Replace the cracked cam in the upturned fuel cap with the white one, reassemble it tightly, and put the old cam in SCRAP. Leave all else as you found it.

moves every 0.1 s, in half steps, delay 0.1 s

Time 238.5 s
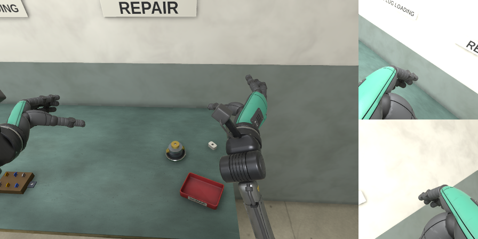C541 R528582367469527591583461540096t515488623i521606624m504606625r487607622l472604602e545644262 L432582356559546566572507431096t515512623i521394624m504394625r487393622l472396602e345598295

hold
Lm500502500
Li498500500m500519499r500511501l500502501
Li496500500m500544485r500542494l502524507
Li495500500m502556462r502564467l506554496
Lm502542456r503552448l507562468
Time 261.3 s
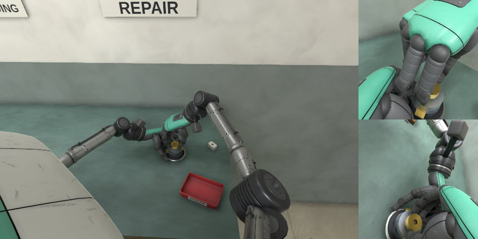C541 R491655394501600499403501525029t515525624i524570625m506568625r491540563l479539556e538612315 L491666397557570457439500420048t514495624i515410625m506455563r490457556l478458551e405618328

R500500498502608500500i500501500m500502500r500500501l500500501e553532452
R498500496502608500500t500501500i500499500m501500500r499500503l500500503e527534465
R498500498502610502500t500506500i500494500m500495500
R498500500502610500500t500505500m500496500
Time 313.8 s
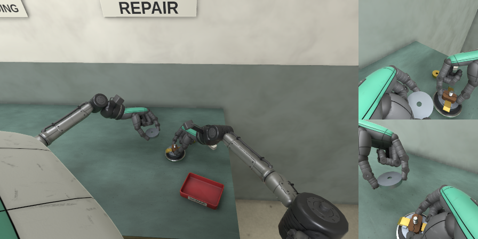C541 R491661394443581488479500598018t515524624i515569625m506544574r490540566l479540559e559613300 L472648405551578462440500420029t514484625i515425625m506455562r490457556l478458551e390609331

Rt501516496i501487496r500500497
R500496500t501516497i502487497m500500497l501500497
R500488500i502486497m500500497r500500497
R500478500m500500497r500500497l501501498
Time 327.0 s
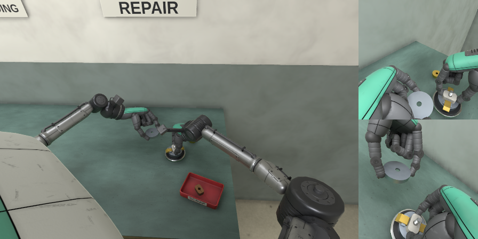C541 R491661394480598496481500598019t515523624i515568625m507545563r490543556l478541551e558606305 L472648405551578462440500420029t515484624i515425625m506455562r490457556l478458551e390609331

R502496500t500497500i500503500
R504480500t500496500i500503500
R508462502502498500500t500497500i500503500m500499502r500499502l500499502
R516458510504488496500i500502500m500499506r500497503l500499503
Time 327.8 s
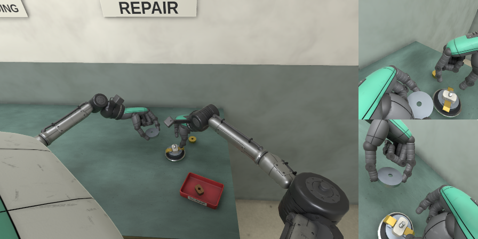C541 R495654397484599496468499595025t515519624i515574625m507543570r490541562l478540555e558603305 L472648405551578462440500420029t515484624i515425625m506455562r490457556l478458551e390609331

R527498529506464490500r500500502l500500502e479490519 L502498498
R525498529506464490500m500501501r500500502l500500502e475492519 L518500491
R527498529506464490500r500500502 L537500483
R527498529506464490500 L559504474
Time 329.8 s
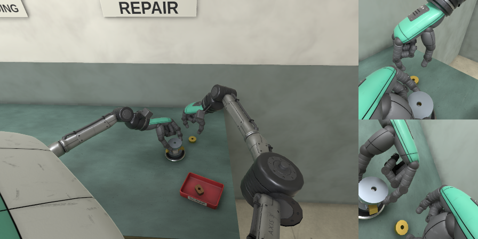C541 R508653411501600499422501562025t515519624i515575625m507544574r490540566l479539559e542601317 L494653395548581465439502420029t515484624i515425625m506455562r490457556l478458551e397612331

L498510500e500496502
L498510500
L500512498
L500512498
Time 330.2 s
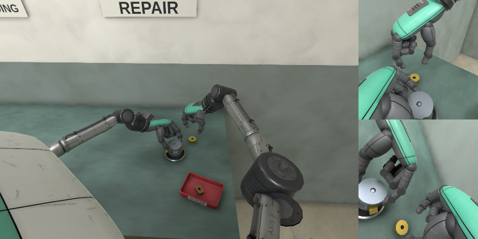C541 R508653411501600499422501562025t515519624i515575625m507544574r490540566l479539559e542601317 L493655395547581466440501420029t515484624i515425625m506455562r490457556l478458551e397612331

L500510500
L500510500
L500510500
L500510498
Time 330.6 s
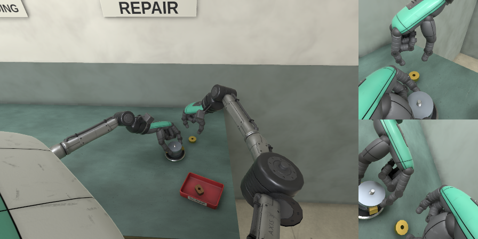C541 R508653411501600499422501562025t515519624i515575625m507544574r490540566l479539559e542601317 L493658395547581466440502420029t515484624i515425625m506455562r490457556l478458551e397613331

L500506498
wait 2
Rt500499501i500502500m500500501
Rt500492502i501510502m499500512
Rt500482501i504520501m498514535
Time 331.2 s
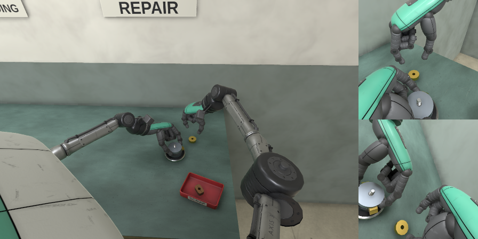C541 R508653411501600499422501562026t515519624i515575625m507544574r490540566l479539559e542601317 L493659395547581466440502420029t515484624i515425625m506455562r490457556l478458551e398613330

Rt500474499i506523500m499537547
Rt500476498i506519498m501558538
Ri505512497m501543518
Rm501528502
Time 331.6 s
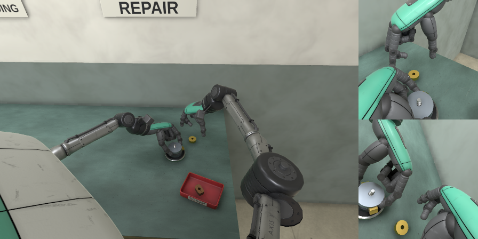C541 R508653411501600499422501562080t515494624i521600626m505577623r490540566l479539559e542601317 L493659395547581466440502420029t515484624i515425625m506455562r490457556l478458551e398613330

Rm500512499
hold
Rt500505502i500497500m500493500 Lt500492499i501509499
Rt500511502i500492500m500489500 L500500500t499500500i500501500
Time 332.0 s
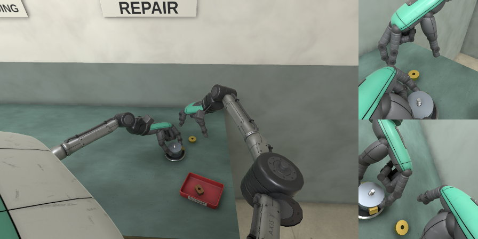C541 R508653411501600499422501562096t515488623i523601626m506606626r490540566l479539559e542601317 L493659395547581466440502420029t515484624i515425625m506455562r490457556l478458551e398613330

Rt500511501i500492499m500489499 Lt500501500i500499500
Rt500512500m500489499 Lt500501500i500498500
Ri501494499m500488500 Lt500502500i500498500
Ri501489500m500488501 Lt500502500i500498500
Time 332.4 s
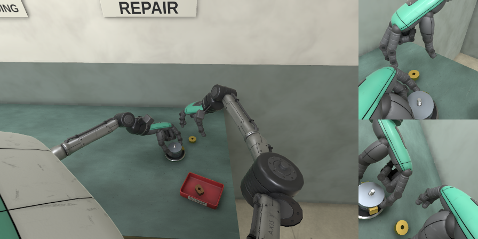C541 R508653411501600499422501562078t515499626i523592625m506593625r490540566l479539559e542601317 L493659395547581466440502420032t515486624i515423626m506455562r490457556l478458551e398613330

Rt500503498i500488500m500488500 L498498500500502498500t500508500i500492500m500501504r500500503l500502503
Rt500508500i500488500m500493500 L496500502496500494500t500512500i500487500m500501506r500501504l500501503
Rt500512500i500495500m500495500 L492500504492500490500t500516500i500483500m500499507r500503505l501502506
Rt500512500i500495500m500496500 L492502504490500490500t500513500i500486500m500500506r500502505l500500504
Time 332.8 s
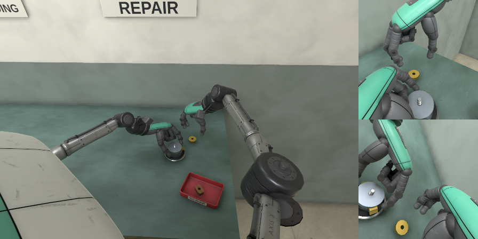C541 R508653411501600499422501562057t515507624i524579625m506578625r490540566l479539559e542601317 L493659395548580465439502421043t515493625i515415626m506456566r490458558l478459553e398614330

Rt500501500i500498500m500498500 L492502504490500490500m500500505r500500504l500500503
Rt500508499i499492499m500493499r500500498l500500499 L492504504492500490500m500501504r500499503l500500502
Rt500503500i500499500m500499500r500500501l500500501 L490504504492500492500r500500502
Rt500507499i500497499m500497499r499500500l501500500 L492508502494500494500r500500502
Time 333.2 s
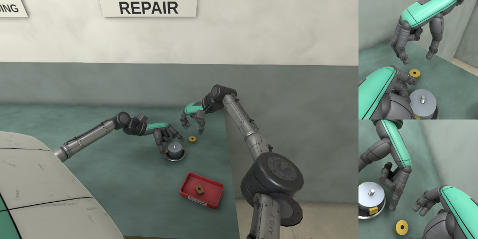C541 R508653411501600499422501562043t515516624i524574625m506574625r490540565l478539559e542601317 L492660396554574460439501421063t515506625i515400626m506456573r490459564l478460557e399616329

Rt499500500i500503500m500503500r500500501 L496514502496500496500m500500501l501500501
Rt500499500 L500518500r500501501
L500518500r500501501l500501501
L500518500l500501501
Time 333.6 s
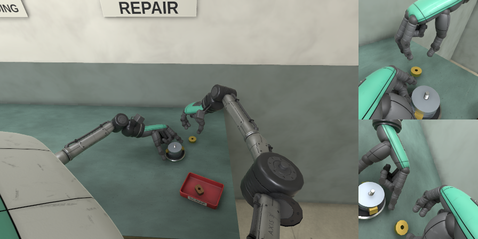C541 R508653411501600499422501562039t515520624i523573625m506574625r490540566l479539559e542601317 L491662396556571457439500421063t515506625i515401626m506456574r490459566l479460559e401618329

R500502500 L500518500
R500510500 L500518498
R500518500 L498514500t500496500i500502500
R500520500502500502500
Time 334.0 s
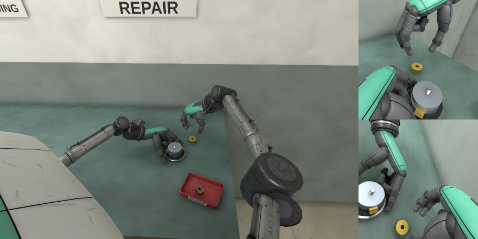C541 R508654411501600499422501562040t515519624i523574625m506574625r490540566l479539559e542601317 L491666396556571457439500421063t515506625i515401626m506456574r490460566l479461560e403619328

R498518500 L500500500t500496500i500502500
R500518500 Lt499496500i500503500
R500518500 Lt499496500i500504500
R500518500500498500500
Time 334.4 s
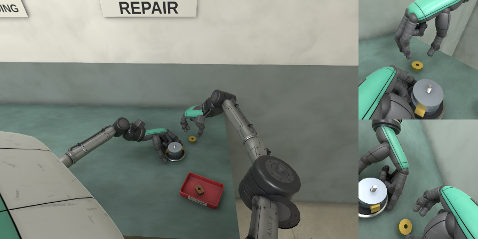C541 R508658411500600500421500562040t515519624i523574625m506575625r490540566l479539559e541603316 L491667396556571457439500421057t515501625i515404626m506456574r490460566l479461560e404619328

R500514500 Lt500496500i500503500
Lt500496500i500498500
hold
Lt499496500
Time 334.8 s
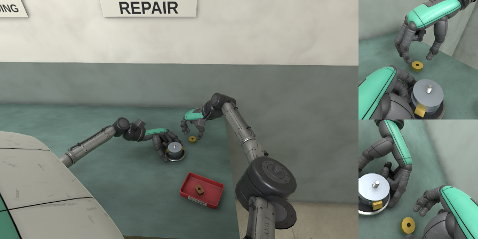C541 R508661411500600500421500561040t515519624i523574625m506575625r490540566l479539559e540604317 L491667396556571457439500421052t516498625i515406626m506456574r490460566l479461560e404619328

Lt499496500
Lt499496500i500499500
Lt499496500
Lt499494500i500506501m500500499r500500499
Lt500484500i501517502m500500497r500500497l500500498
Lt500475498i501527501l501500497
Lt501474497i502526500m500500497r500500497
Li501526500m500500497r500500497l501499497
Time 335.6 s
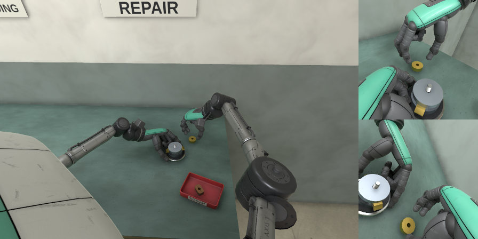C541 R508660411500600500421500561040t515519624i523574625m506575625r490540566l479539559e540604317 L491667396556571457439500421046t516493625i515406626m506456572r490460564l479461558e404619328

Lt501474497m500500497r500500497
R500506498 Lm500500497r500500497l500500498
R498522498 Lm500500497r500500497l500500498
R498532500
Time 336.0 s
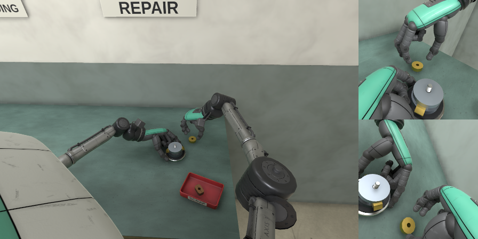C541 R508661411500600500421500561040t515519624i523574625m506575625r490540566l479539559e540604317 L491667396556571457439500421046t516492625i515407626m506456568r490460561l479460555e404619328

R500532500t500505500i500499500m500499500 Lm500500497r500499498l500499498
R500522500500502498500t500502500
Rt500504500i500496500m500496500
R500502500t500504500 Lm500499498r499499498l500499498
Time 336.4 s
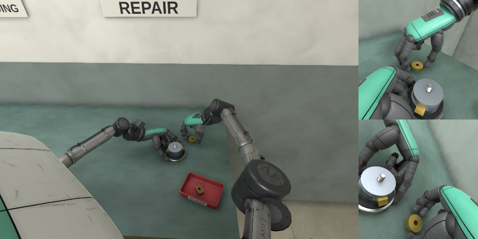C541 R508667411500600500421500562037t515522624i523574625m506574625r490540566l479539559e538607317 L491667396556571457439500421046t516492625i515407626m506456565r490460558l479460553e404619328

Ri500496500m500496500
Rt500503500i500496500m500496500
R500498500t500503500m500496500 Lr500498499
Rt499503500i500496500m501496500
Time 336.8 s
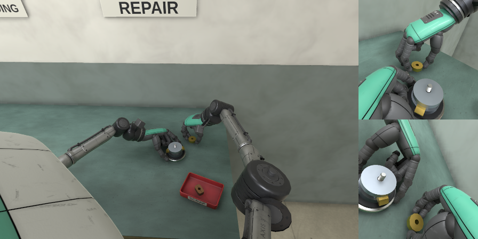C541 R508667411501600500421500562029t516526624i523569625m506569625r490540566l479539559e538607317 L491667396556571457439500421046t516492625i515407626m506455563r490459556l478459551e404619328

Rt499499500i500499500m501496500
Rt500502500m501500500
Rt501508498i500498499m500498499r500500499l500500499
Rt502515496i499495499m499496498r500500497l500500497
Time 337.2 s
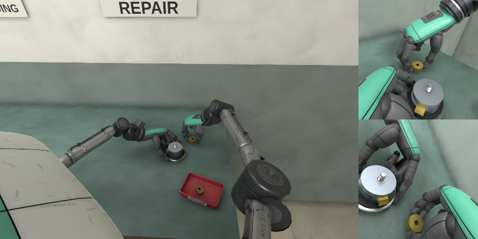C541 R508667411501600500421500562027t515525625i523567625m507567625r490540566l479539559e538607317 L491667396556571457439500421046t516492625i515407626m506455563r490457556l478459551e404619328

Rm499495498
Ri499493499m499493498r500500497
Rr500500497l501500498
R500490500i499492498l501501498
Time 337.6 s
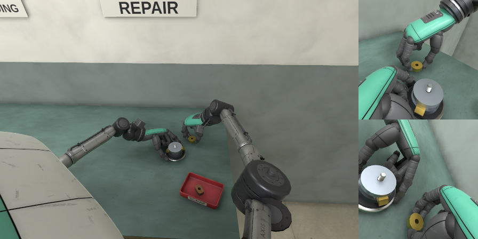C541 R508667411501600500421500562024t516529624i523568625m506567625r490540563l479539556e538607317 L491667396556571457439500421046t516492625i515407626m506455563r490457556l478459551e404619328

R500470500t501512497r500500497l500501498
R498448500t500513497r500500497l500500498
R494430496500496502500l500500498
R488428488500488502500t501514496r500501498l500501498e520468499
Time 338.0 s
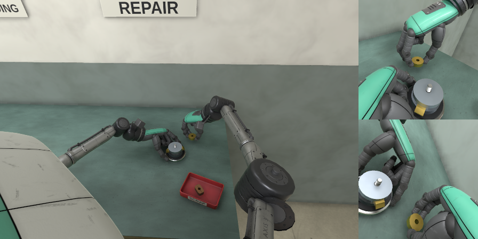C541 R508662411501600500422500562024t516528624i523567625m506566625r490540559l479540554e540605316 L491667396556571457439500421046t516492625i515407626m506455563r490457556l478459551e404619328

R483442479500476500500
R475464473500468500500
R471482471500466500500r499501499l500501499
R469490471500464500500
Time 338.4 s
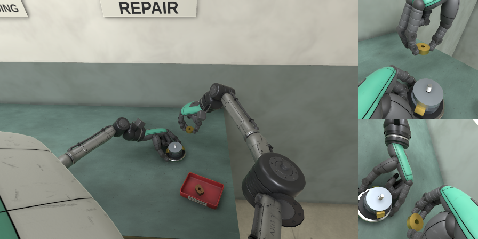C541 R504650407500600500413500550023t516528624i523567625m506566625r491541558l479541552e543600316 L491667396556571457439500421046t516492625i515407626m506455563r490457556l478459551e404619328

R469496469498464500500
R471498469498464500500m500493497r500501499
R471500469500464500500
R471500471500464500500
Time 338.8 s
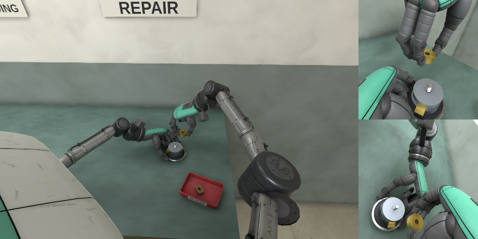C541 R497649401500600500403500522023t516528624i523567625m506566625r490542556l478542551e540601317 L491667396556571457439500421046t516492625i515407626m506455563r490457556l478459551e404619328

R471500469500466500500
R475502473498470500500
R483514481498478500500
R490520490500488500500
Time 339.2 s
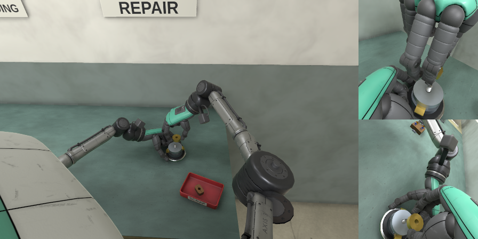C541 R492649395500600501400500501023t516528624i523567625m506566625r490542556l478542551e538601318 L491667396556571457439500421046t516492625i515407626m506455563r490457556l478459551e404619328

R496514496500496500500
hold
hold
hold
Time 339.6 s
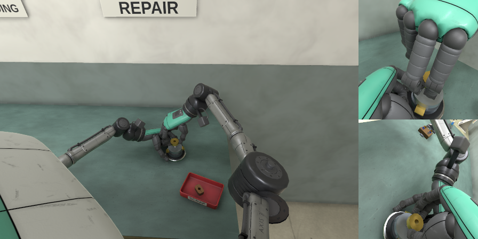C541 R491652394500600500400500496023t516528624i523567625m506566625r490542556l478542551e536602319 L491667396556571457439500421046t516492625i515407626m506455563r490457556l478459551e404619328

R500500500t500514496m500494498r500501499
R502504500
R502510500
R502512500
R500510500
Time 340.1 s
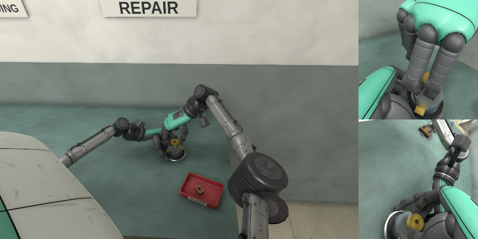C541 R491654394500600500400500496023t515528624i523567625m506566625r490543556l478542551e536603319 L491667396556571457439500421046t516492625i515407626m506455563r490457556l478459551e404619328

R500510500
R500510498
hold
hold
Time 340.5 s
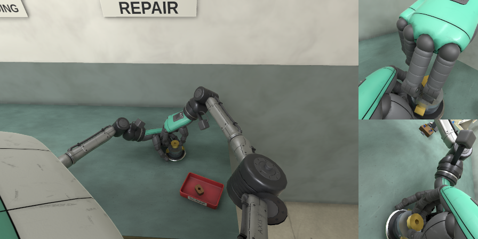C541 R491655394500600500400500496023t515528624i523567625m506566625r490543556l478542551e536604318 L491667396556571457439500421046t516492625i515407626m506455563r490457556l478459551e404619328

R498500500500504498500
R496500502498514498500
R498500502500548500500e557504476
R500500502500582500500
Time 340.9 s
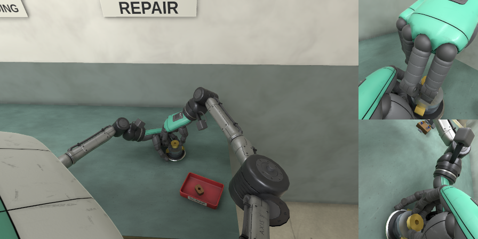C541 R491655394501600500401501511023t515528624i523566625m506566625r490543556l478542551e540604316 L490667396556571457439500421046t516492625i515407626m506455563r490457556l478459551e404619328

R502500500502598500500t501513496m500495498
R502498500502598502500
R500500500502594502500
R498500498500592502500e523510481
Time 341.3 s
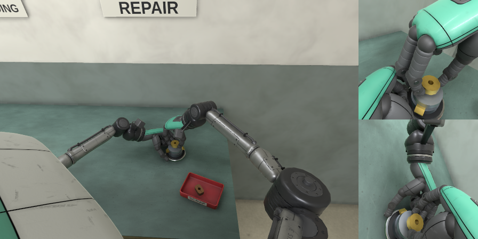C541 R491656394501600500425501566024t515528624i523566625m506566625r490543556l478542551e553604309 L490667396556571457439500421046t516492625i515406626m506455563r490457556l478459551e404619328

R498500498500596502500e500528490
R500502500500602502500
R500500500500580500500t501506499i500497499m500497499
Rt501500500i500499500m500499500
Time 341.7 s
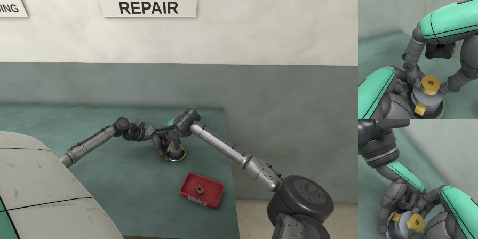C541 R491656394500600500483500599024t514528624i523566625m506566625r490543556l478542551e554607307 L491667396556571457439500421046t516492625i515406626m506455563r490457556l478459551e404619328

R500500500500486498500t500499500i500501500m500501500
R500500500500440500500t500499500i500502500m500502500
R500500500498412500500t500498500i500503500m500502500e516484494
R502500502500404500500i500502500
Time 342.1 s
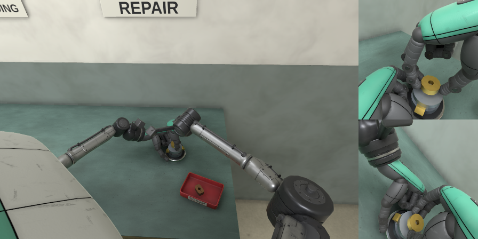C541 R491656394501600499457501590028t514525624i524568625m506569625r490543556l478542551e555607307 L491667396556571457439500421046t516492625i515406626m506455563r490457556l478459551e404619328

R502498504500406500500m500501500
R500498502500404500500r500499502l500499501
R500498500500402500500t501499500i500501500m500502500r500498506l501498505
R498500500500404500500t501504500i500496500m501496500r500497510l501497508
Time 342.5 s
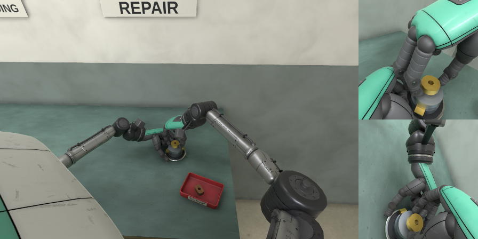C541 R491656394501600500409501542031t514524624i524570625m506570625r490542558l478541553e549607311 L491667396556571457439500421046t516492625i515406626m506455563r490457556l478459551e403619328

R498500500500410500500
R498500500498416500500
R498498500500446500500t500498500m500501500
R498498498500484500500t499504499m500498499
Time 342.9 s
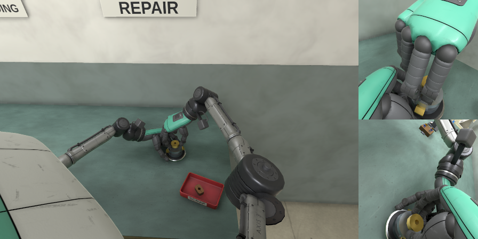C541 R491655394500600500400500491027t516525624i524567625m507566625r490540566l479539559e535604319 L491667396556571457439500421046t516492625i515406626m506455563r490457556l478459551e403619328

R502500500500530498500t500511498i500496499m499496499r500501498l500501498
R504500502500566498500t500516496i499494498m499494498r500500497l501500497e587518462
R504500500502586500500
R502500500502594500500t501514497i499494499m500493498r500500497l501500498
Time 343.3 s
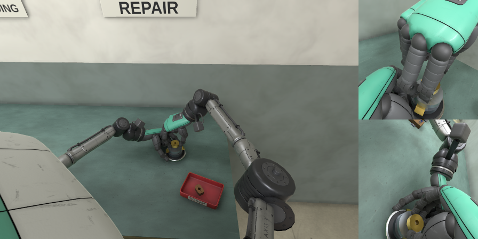C541 R491655394501600499402501518024t515527624i524566625m506566625r490540564l479539557e539605317 L490667396556571457439500421046t516492625i515406626m506455563r490457556l478459551e403619328

R500498500502598502500t501513497r500500497l500500498
R500500500502598502500i499493498l500500498
R500500498500594502500r500500497l500500498e523516477
R498502498500598502500e494546486
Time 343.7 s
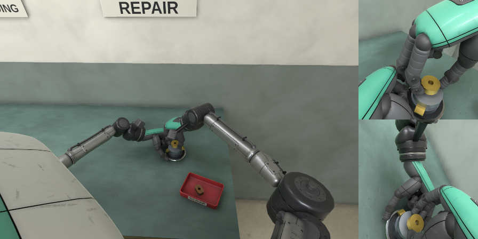C541 R491656394501600500442501581024t515527624i524565625m506566625r490540560l479539554e555607307 L491667396556571457439500421046t516492625i515406626m506455563r490457556l478459551e404619328

R500502500500608500500t502512497l500500498
R500500500500584500500t501506499i500497500m500496499l500500499
R500500500500536500500t501500500i500501500m500499500r500500501l500500501
R500500500500478500500t500499500i500501500m500501500
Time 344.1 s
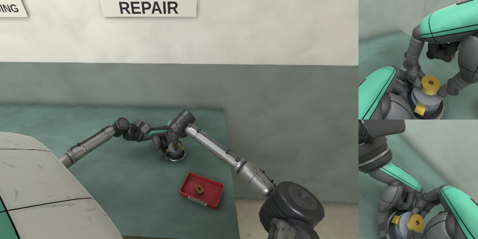C541 R491656394500600500492500600025t514526624i524566625m506567626r491540559l479539553e552613307 L491667396556571457439500421046t516492625i515406626m506455563r490457556l478459551e404619328

R502502500498430498500t501499500i500502500m500502500
R502500500498404498500t500498500i500502500m500503500
R502498502500398500500t500498500i500502500
R500498502500400502500
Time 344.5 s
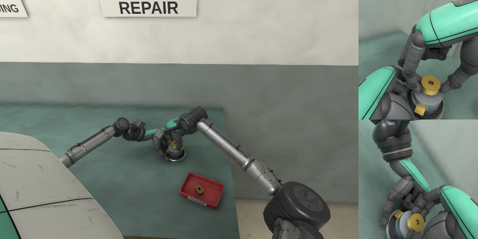C541 R491656394502600499445501583029t515524624i524568625m506569626r491540560l479539554e554611306 L491667396556571457439500421046t516492625i515406626m506455563r490457556l478459551e404619328

R498498502500400502500i500502500m500501500r500500502l500500502
R498498500500400500500t500503500i500498500m500497500r499500506l500500505
R498498500500404500500t500505500i500496500m500494500
R498500500500410500500
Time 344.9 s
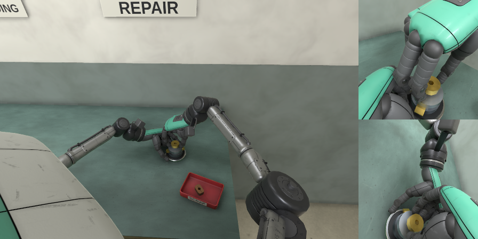C541 R491655394501600500402501519028t515525624i524568625m506567626r490540565l478539558e541609314 L491667396556571457439500421046t516492625i515407626m506455563r490457556l478459551e404619328

R498500500500428500500t500499500i500496500m500494500
Ri500495500m500500499
R500500500500506498500i500495500
R504500500500550498500i500497500e569520470
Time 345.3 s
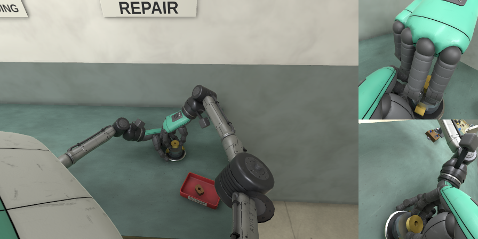C541 R490655394500600500401500488026t515523625i524564626m506564625r490540566l478539559e530605320 L490667396556571457439500421046t516492625i515406626m506455563r490457556l478459551e404619328

R506500500500578500500t500507499m500496499 L500500500500500500500
R504500500502594500500t501511498i498496498m500493499r500501498l501500498
R502500500502600500500t502516496i498493497m500490497r500500497
R500500500502602502500t501514497i498492497l501501497
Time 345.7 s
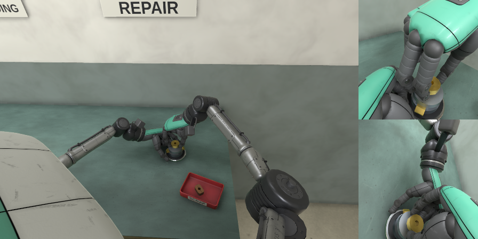C541 R491655394501600500410501543024t515525624i524564626m506565625r490540565l479539558e545609312 L491667396556571457439500421046t516492625i515406626m506455563r490457556l478459551e404619328

R500502498502600502500r500500497e531528467
R500502498502600500500m499491497r500500497l501500498e499554476
R500502498500606500500l500500498
R500502498500594500500t501508498i499496499m500494498r500500499l500500499
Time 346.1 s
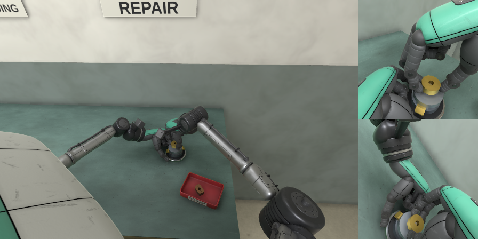C541 R491656394501600500460501592023t514526624i524564625m506565625r490540561l479540556e552615305 L491667396556571457439500421046t516492625i515406626m506455563r490457556l478459551e404619328

R500502498502552500500t500501500i500499500m501499500r500500501l500500501
R500502498500514498500t500499500i500501500m501501500 L500500500
R502502498500498498500t500498500i500501500m500501500
Rt500498500i500502500m500501500
